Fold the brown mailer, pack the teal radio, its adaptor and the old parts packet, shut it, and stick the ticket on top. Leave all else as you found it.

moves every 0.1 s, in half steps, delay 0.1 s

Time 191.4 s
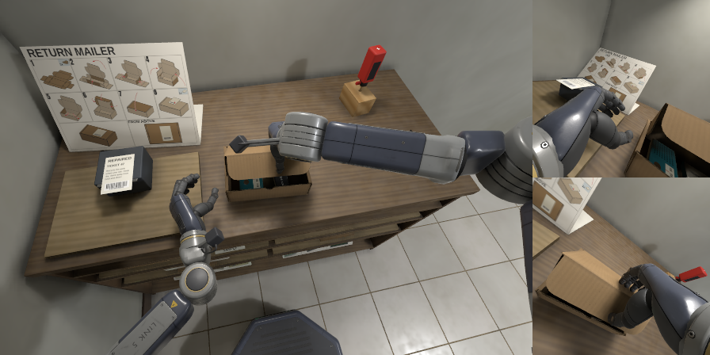C560 R515623339501600499489501599062t514510625i521586625m504587625r488584622l473583609e595562295 L468634324530541586582534455042t515482625i521425625m504425625r487424622l473422609e426617210

L503498500
Rt501503500i500498500 L493496498
R500502500506500501500t501509499i500495500m500498500 L461488491502500506500e495498469
R501504502513500501500 L431480486501500514500e492496442
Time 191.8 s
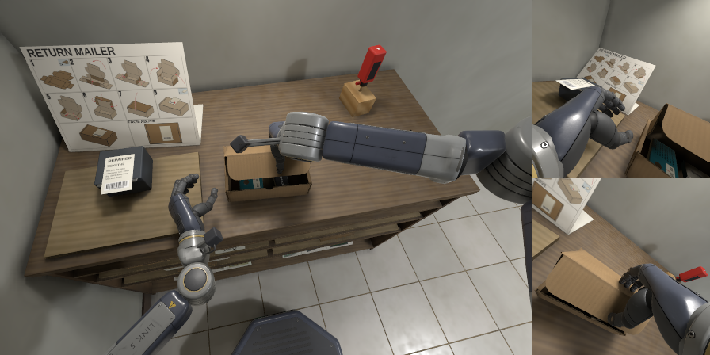C560 R515623339500600500489500599061t515510625i521585625m504587625r488584622l473583609e595562295 L465633323529542586582536455042t515482625i521425625m504425625r487424622l473422609e425616206

R501506502516500501500 L427482479501502532500e486488443
R501506502514500502500t500507500i500496500m500498500l500498500 L438488476502506550500e472470458
R502506503514500502500t500507500i500495500m500497500l500497500 L437494472501506559500e464456464
R502506503514500502500 L426496467501506559500e462446461
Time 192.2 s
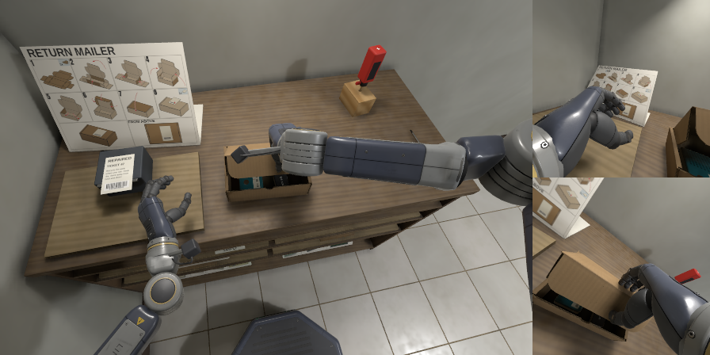C560 R515624340499600509489490599054t515514624i521582625m504584625r488584622l473582609e595563295 L452630319519548586567557453042t515482625i521425625m504425625r487424622l473422609e421613198

R501506502511500502500t500507500m500498500 L416496463501506556500e462438458
R501506502511500502500 L410494459502506553500e465434459
Ri500498500 L410494459501504556500e470434465
R503506500506500501500t501504499 L417496461501504556500
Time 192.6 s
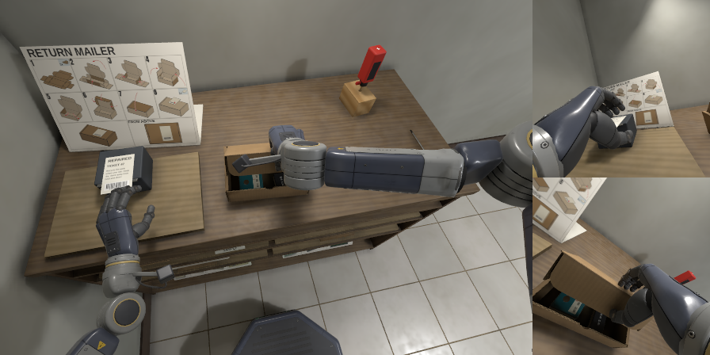C560 R515625341498598518489482598049t515517625i521580625m504582625r488584622l473580609e596564295 L433630311502551586537580452042t515482625i521425625m504425625r487424622l473422609e413599188

R502498499500500500500 L500498497500500500500
Rt500506499i500495499m500497499l500496500
hold
hold
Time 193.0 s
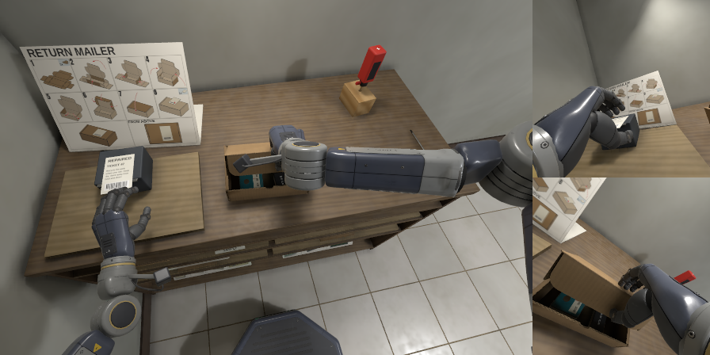C560 R515625341498598518489482598048t514517624i521580625m504581625r488584622l473577609e596564295 L433630311502552586536579451042t515482625i521425625m504425625r487424622l473422609e413598187

Ri500495500m500499500 L502498499
R500500497t501507499
R500502497504500499500
R499506498507498500500
R499508498506498501500
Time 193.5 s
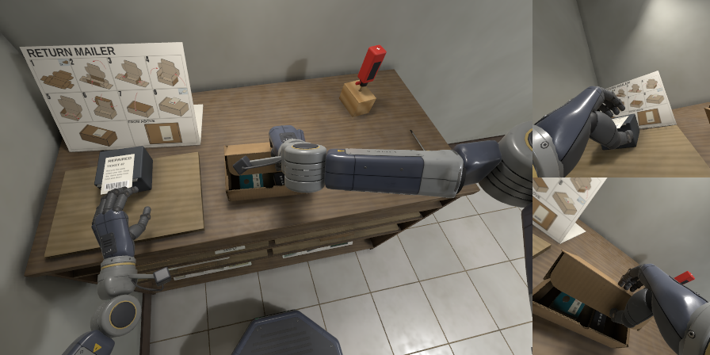C560 R515625341498598521489479597047t515518624i521579625m504580625r488584622l473576609e596564295 L433630311502552586537579451042t515482625i521425625m504425625r487424622l473422609e413598188

R500510497506500501500
R503518490511500502500
R503526483520500503500
R503528483524500502500
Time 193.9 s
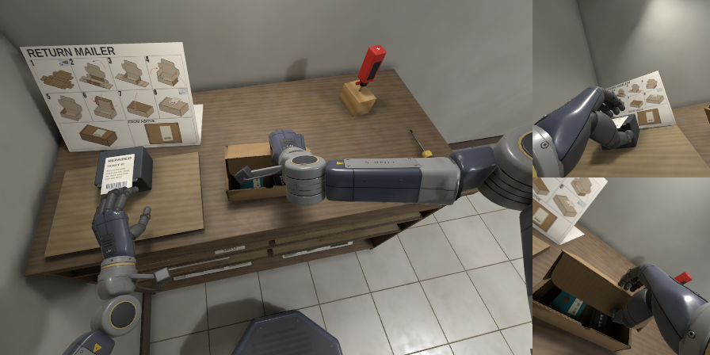C560 R515627340497596527489473595046t515518624i521578625m504580625r488583622l473576609e596566295 L433630311502552586537579451042t515482625i521425625m504425625r487424622l473422609e413598188

R503530483524500502500e490526500
R501530484522500503500e487526499
R502530486522500503500e489530498
R501532487524500502500
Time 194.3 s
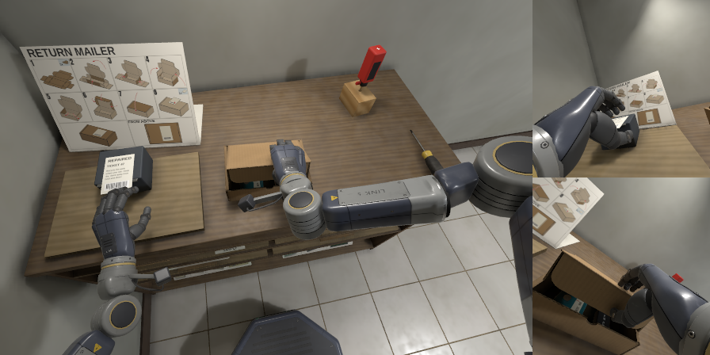C560 R515632337495590544490455589046t515518624i521578625m504580625r488583622l473576609e595571294 L433630311502552586537579451042t515482625i521425625m504425625r487424622l473422609e413598188

R500530490521500502500
R501518494511500502500
R500508497
hold
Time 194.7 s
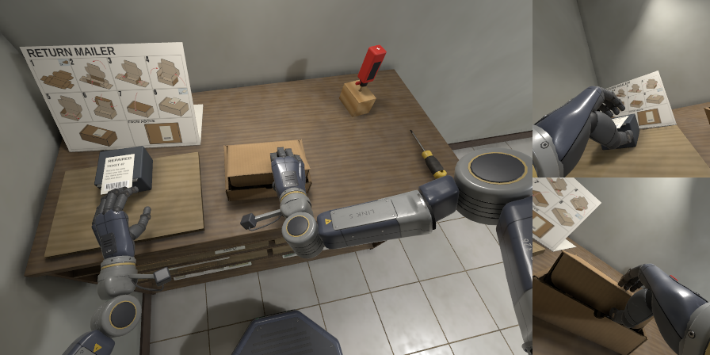C560 R515636336493583555491445583046t515518624i521579625m504580625r488583622l473576609e593578294 L433630311502552586537579451042t515482625i521425625m504425625r487424622l473422609e413598188

hold
R500504497492500499500t501504500i500497500m500499500
R500504493482500499500t500501500i500499500
R500502493478500497500t500499500i500501500m500501500r500501500l500501500
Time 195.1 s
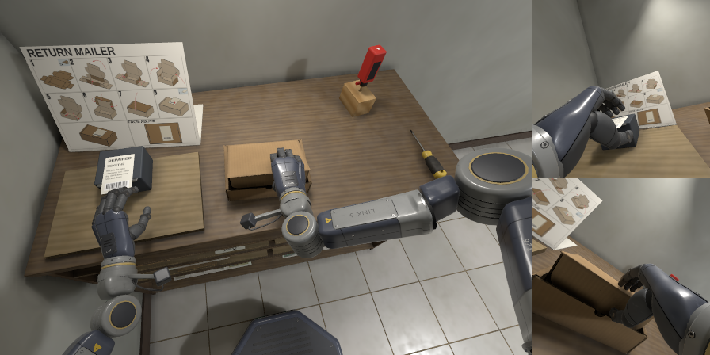C560 R515637335494585552490448585047t515518624i521579625m504580625r488583622l473576609e593578294 L433630311502552586537579451042t515482625i521425625m504425625r487424622l473422609e413598188

R500504493478500497500t500499500i500502500m500502500r500503500l500503500e504484502
R500504493479500498500t500498500i500502500m500503500r500504500l500504500
R501502492479500498500t500495500i500503500m500503500r500505500l500506500
R501504492476500498500t500490500i500508500m500508500r500507500l500511499
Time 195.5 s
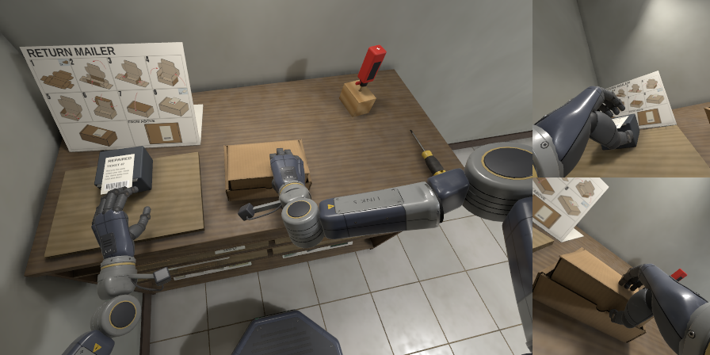C560 R515637333496593536490464593056t515514624i521584625m504586625r488588622l473581610e595574294 L433630311502552586537579451042t515482625i521425625m504425625r487424622l473422609e413598188

R501504494478500497500t500491500i501507500m500508500r500503500
R500502497479500498500i501506500r500499500
R502502496479500498500m500503500e501486502
R502502496479500498500m500500501l499501500
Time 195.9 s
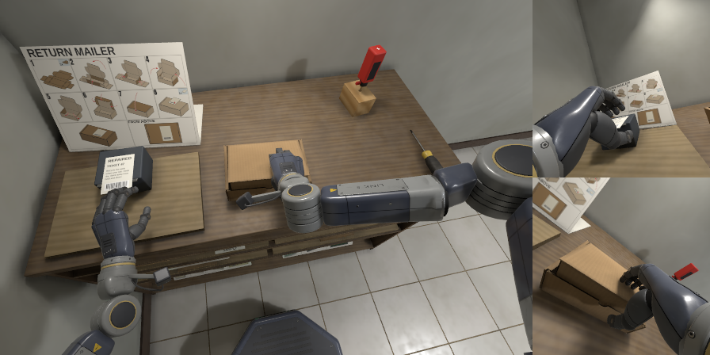C560 R515638332497597522490478597072t514506624i521592625m504594625r488590622l473590609e596573294 L433630311502552586537579451042t515482625i521425625m504425625r487424622l473422609e413598188

R500502497479500498500i500499500
R502502499478500497500i500498500m500497501
R502502499478500497500i500497500
R502500496479500498500i500497500m500495500
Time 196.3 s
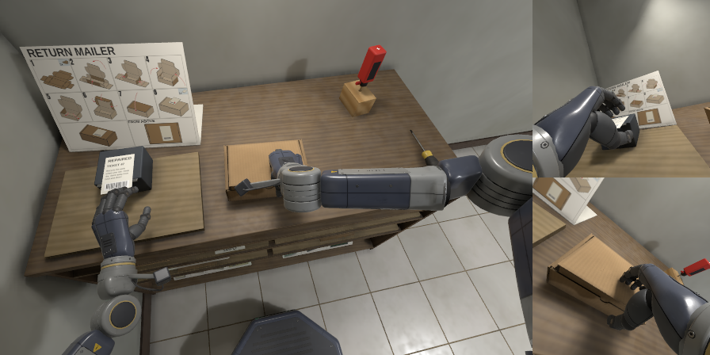C560 R515638332500600507489493599073t514505624i521591625m504596625r488589622l472591609e596571294 L433630311502552586537579451042t515482625i521425625m504425625r487424622l473422609e413598188

R502502496480500500500m500494500
R503510498487500499500m500494500
R502516496e496502501
R502514496m500496500
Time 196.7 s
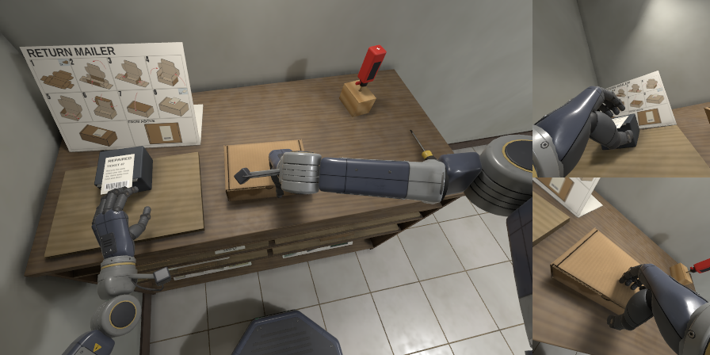C560 R516640331500600495489505599070t514505624i521589625m504592625r488589622l472591609e595571294 L433630311502552586537579451042t515482625i521425625m504425625r487424622l473422609e413598188

R503500500
R511470505496492501500m500497501
R519442513490480503500
R533444525482464506500
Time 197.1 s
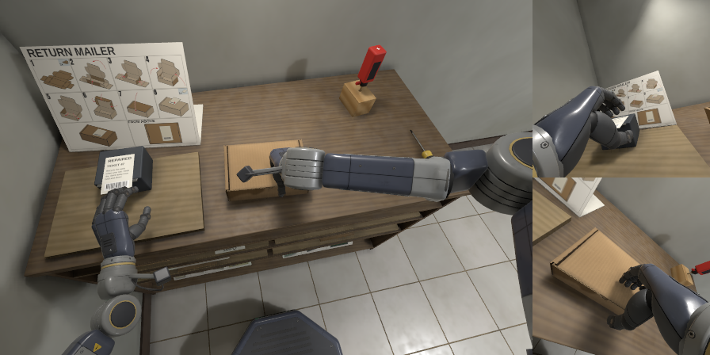C560 R517635332500600492482508598068t514505624i521589625m504588626r488589622l472591609e599568294 L433630311502552586537579451042t515482625i521425625m504425625r487424622l473422609e413598187

R548462535476450508500
R552470541474444509500
R551472542474444509500
R550474541474444509500
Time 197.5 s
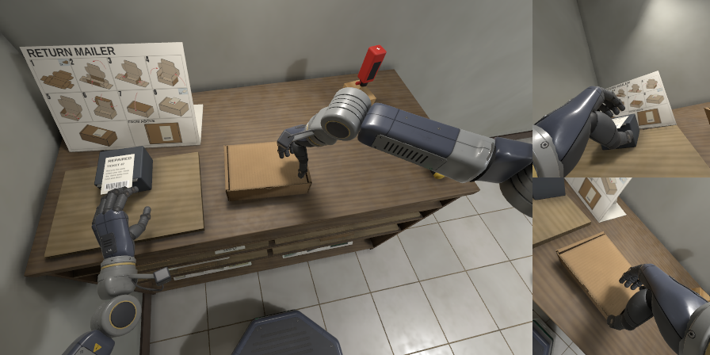C560 R526628339501597476450522584068t514505624i521589625m504588626r488589622l472591609e608568291 L433630311502552586537579451042t515482625i521425625m504425625r487424622l473422609e413598187

R550476538474444509500
R542480531478448507500
R534482527482456506500
R529482523485464506500
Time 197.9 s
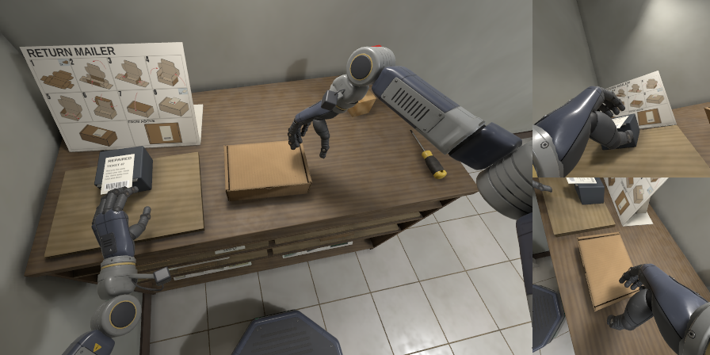C560 R536623347508591460421530553068t514505624i521589625m504588626r488589622l472591609e602572293 L433630311502552586537579451042t515482625i521425625m504425625r487424622l473422609e413598187

R518488511491478504500
R508496501
hold
hold
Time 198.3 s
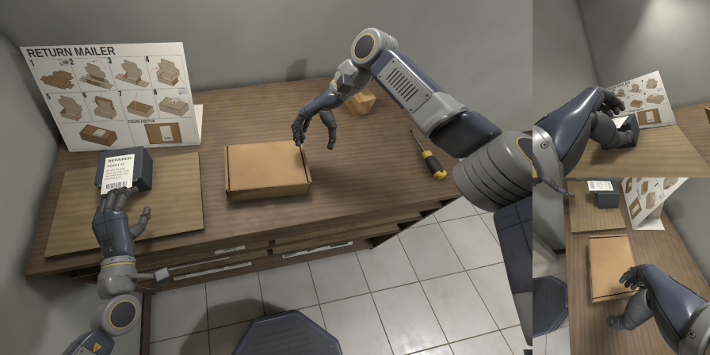C560 R539621349511589456414531540068t514505624i521589625m504588626r488589622l472591609e593570295 L433630311502552586537579451042t515482625i521425625m504425625r487424622l473422609e413598187

hold
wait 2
R504498495
hold
hold
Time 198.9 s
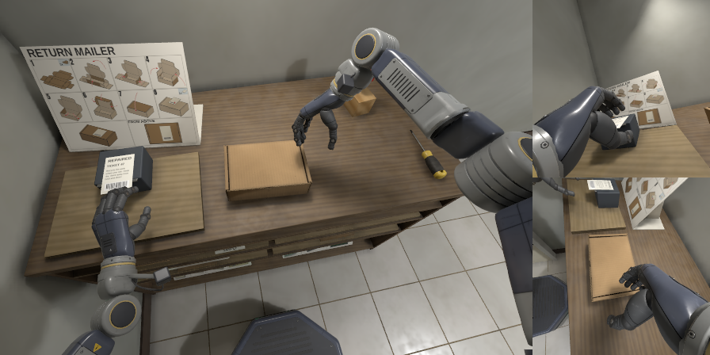C560 R540621349511589456414531541068t514505624i521589625m504588626r488589622l472591609e593570295 L433630311502552586537579451042t515482625i521425625m504425625r487424622l473422609e413598187

hold
B500495500
B500483500
B500469500
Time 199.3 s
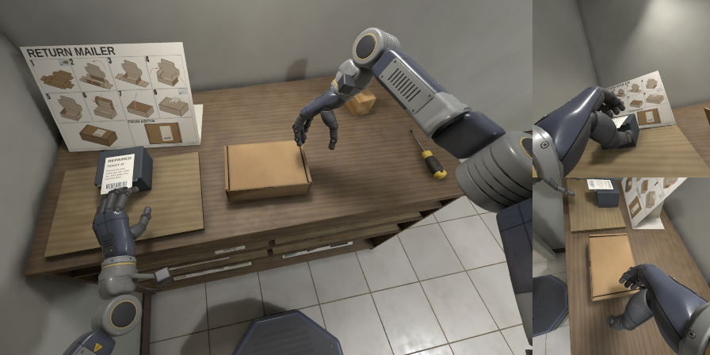C560 R540621349512589456414531541068t514505624i521589625m504588626r488589622l472591609e594570295 L433630311502551586537579452042t515482625i521425625m504425625r487424622l473422609e413598188

B500461501
B500463501
B500476500
hold
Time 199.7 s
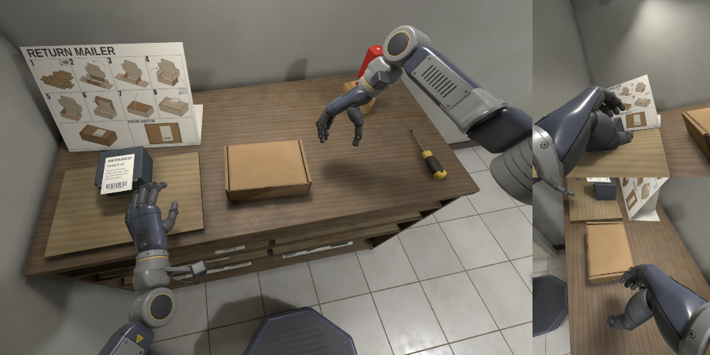C560 R558622352511589456414531541068t514505624i521589625m504588626r488589622l472591609e609570298 L451629314501552586536580451042t515482625i521425625m504425625r487424622l473422609e428598190

R481496494
L484504495502500499500
hold
hold
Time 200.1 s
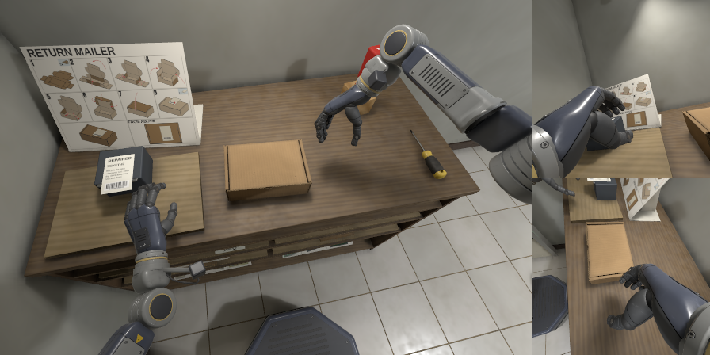C560 R555621352512589456414531540068t514505624i521589625m504588626r488589622l472591609e610570298 L448630314502551586537580452042t515482625i521425625m504425625r487424622l473422609e429598190

hold
hold
L496500498
hold
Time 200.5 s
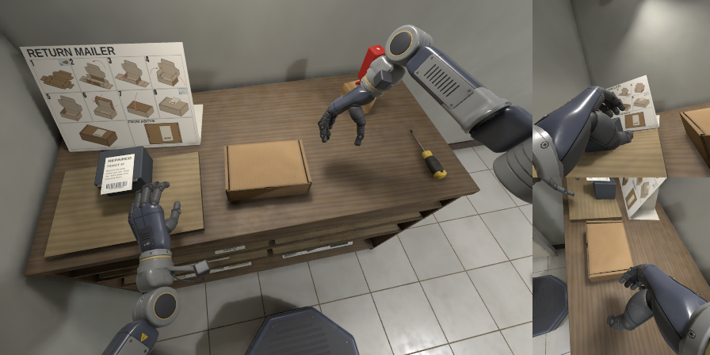C560 R557621352511589456414531541068t514505624i521589625m504588626r488589622l472591609e610570298 L450629314501551586536580452042t515482625i521425625m504425625r487424622l473422609e430598191

hold
R481502491513500501500 L464508492497492517500
R460504482527500503500 L427518484496484535500
R451504477532500504500 L410522482497482540500
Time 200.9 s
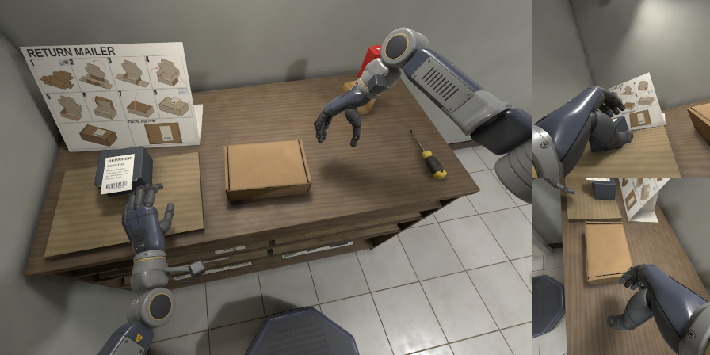C560 R553622352511592462414528542068t514505624i521589625m504588626r488589622l472591609e612571298 L443631313493552585532582452042t515482625i521425625m504425625r487424622l473422609e430597190

R448504476532500504500 L408524483497482540500
R449506478531498505500e522504493 L409524485495482541500
R453506480528498504500 L418522486494484536500
R473502487517500503500 L450512489497490522500
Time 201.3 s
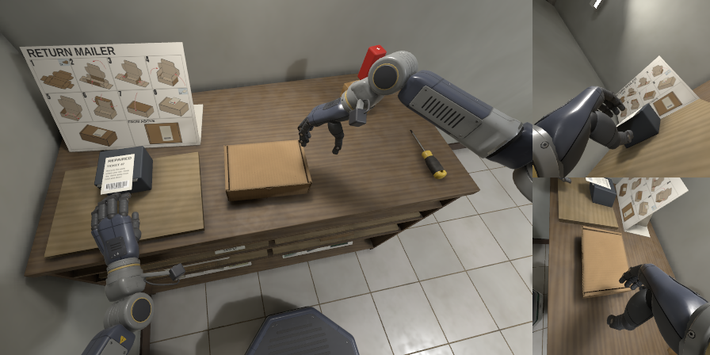C560 R542623348509598485413515547068t514505624i521589625m504588626r488589622l472591609e620573296 L422636310467549581512587452042t515482625i521425625m504425625r487424622l473422609e429596189

R492500493 L484502495
R503500498501500502500 L502500499
hold
hold
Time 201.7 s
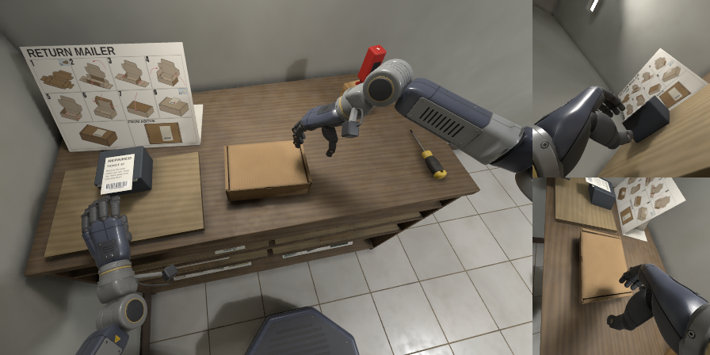C560 R539624347508599490413512548068t514505624i521589625m504588626r488589622l472591609e621573295 L418637309462547579508587452042t515482625i521425625m504425625r487424622l473422609e429596190

hold
hold
L504498499
hold
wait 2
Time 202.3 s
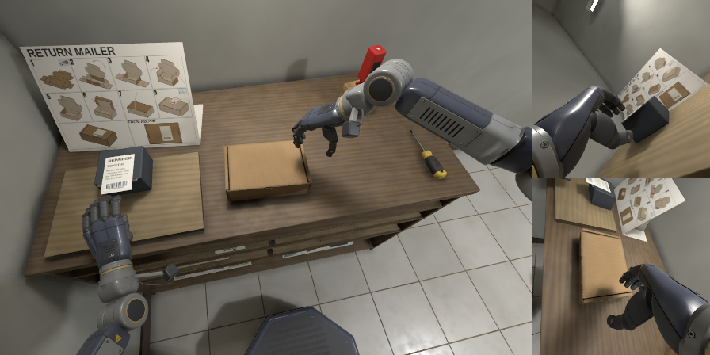C560 R539624347508599490413512548068t514505624i521589625m504588626r488589622l472591609e621573295 L418637309462547579508587452042t515482625i521425625m504425625r487424622l473422609e429596190

L493498515t500494500i500505500m500505500r500505500l500506500
L485498531
L483500537t500494500i500505500m500505500r500505500l500506500
L484498539t500495500i500505500m500505500r500505500l500505500
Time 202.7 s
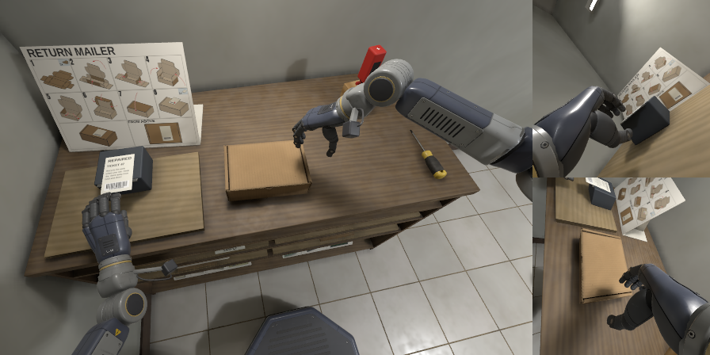C560 R539624347508599490413512548068t514505624i521589625m504588626r488589622l472591609e621573295 L416637314462547580508587452032t515477625i521429625m504430625r487429622l473427609e428597195

L483496537t500495500i500505500m500505500r500505500l500505500
L485498533t500496500i500505500m500505500r500505500l500505500
L490498520t500495500i500505500m500505500r500505500l500505500
Lt500495500i500505500m500505500r500505500l500505500
